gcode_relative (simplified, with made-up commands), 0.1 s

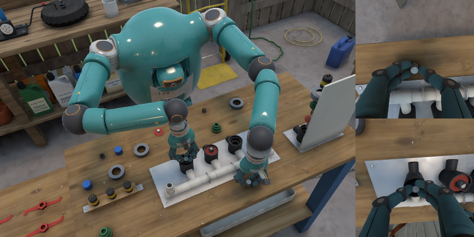R 484 -88 922, 3 4 -100, 0 100 4, 6, tips 0 -13 145, 12 9 146, -12 13 147. L 636 81 879, -1 -3 -100, -12 -99 3, 16, tips 0 17 146, 12 -16 147, -12 -16 147. Base. Camera 1012 -249 1725, -65 19 -73, 37 93 -9

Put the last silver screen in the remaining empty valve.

T1 G91 G1 X0.0 Y0.0 Z0.0 A0.0 B0.0 C0.0 S7.5
T1 M100 (index) 0.0 3.1 0.0
T1 M100 (middle) 0.0 3.0 0.0
T2 G91 G1 X0.0 Y0.0 Z0.0 A0.0 B0.0 C0.0 S5.7
T2 M100 (thumb) 0.0 -1.6 0.0
